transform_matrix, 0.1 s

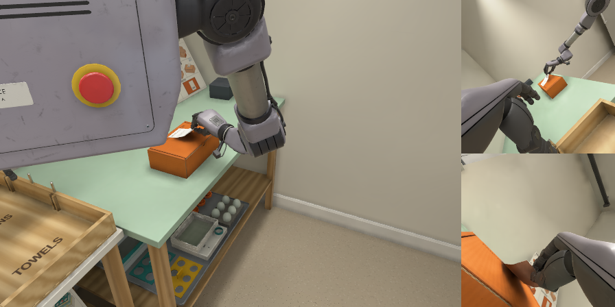R 613 -274 868, 78 32 -54, 39 42 82, 0, tips 15 39 124, 21 50 125, 5 51 124, -11 47 121, -28 49 109. L 383 197 963, 20 -28 -94, -54 77 -34, 90, tips 15 6 124, 25 -99 125, 5 -99 125, -15 -99 122, -39 -97 106. Base. Camera -445 -89 1430, 81 -24 -53, -29 -96 -1
right matrix: -0.488 0.393 0.779 0.613 0.850 0.417 0.322 -0.274 -0.199 0.820 -0.538 0.868; gripper: 0.000; thumb: 0.015 0.039 0.124; index: 0.021 0.050 0.125; middle: 0.005 0.051 0.124; ring: -0.011 0.047 0.121; little: -0.028 0.049 0.109
left matrix: -0.821 -0.536 0.197 0.383 -0.571 0.772 -0.279 0.197 -0.003 -0.342 -0.940 0.963; gripper: 0.090; thumb: 0.015 0.006 0.124; index: 0.025 -0.099 0.125; middle: 0.005 -0.099 0.125; ring: -0.015 -0.099 0.122; little: -0.039 -0.097 0.106
base: 0.000 0.000 0.000

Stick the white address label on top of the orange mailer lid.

right matrix: -0.489 0.394 0.778 0.609 0.849 0.418 0.322 -0.278 -0.198 0.818 -0.539 0.851; thumb: 0.017 0.048 0.121; index: 0.020 0.044 0.123; middle: 0.005 0.047 0.121; ring: -0.011 0.046 0.121; little: -0.029 0.049 0.109
left thumb: 0.015 0.005 0.124; index: 0.025 -0.098 0.125; ring: -0.015 -0.100 0.122; little: -0.038 -0.097 0.106
